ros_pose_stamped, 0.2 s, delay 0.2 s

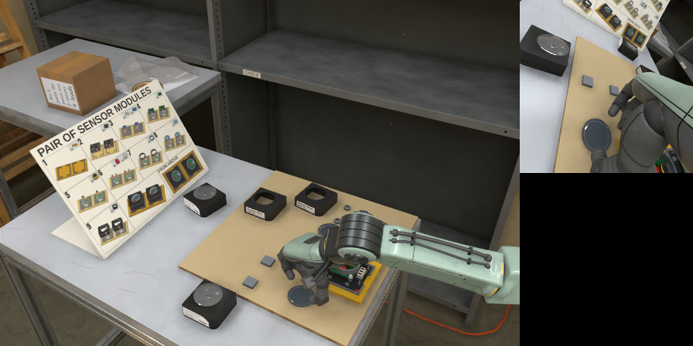R 597 21 38, 1 -1 -100, 80 -59 1, 37, tips 20 18 137, 20 95 139, 8 52 89, -14 49 80. Base. Camera 416 696 829, 30 -76 -58, -94 -34 -3
pose: {position: {x: 0.5974, y: 0.0213, z: 0.0382}, orientation: {x: 0.893, y: 0.451, z: 0.001, w: 0.007}}
gripper: {position: 0.0369}
thumb: {thumb_x: 0.0197, thumb_y: 0.0176, thumb_z: 0.1373}
index: {index_x: 0.0200, index_y: 0.0947, index_z: 0.1387}
middle: {middle_x: 0.0079, middle_y: 0.0524, middle_z: 0.0893}
ring: {ring_x: -0.0137, ring_y: 0.0487, ring_z: 0.0798}
base: {forward: 0.0000, left: 0.0000, turn_left: 0.000}

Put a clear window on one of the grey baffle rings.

pose: {position: {x: 0.5976, y: 0.0213, z: 0.0323}, orientation: {x: 0.893, y: 0.451, z: 0.002, w: 0.007}}
gripper: {position: 0.0370}
thumb: {thumb_x: 0.0199, thumb_y: 0.0179, thumb_z: 0.1370}
index: {index_x: 0.0202, index_y: 0.0945, index_z: 0.1393}
middle: {middle_x: 0.0079, middle_y: 0.0525, middle_z: 0.0891}
ring: {ring_x: -0.0137, ring_y: 0.0487, ring_z: 0.0799}
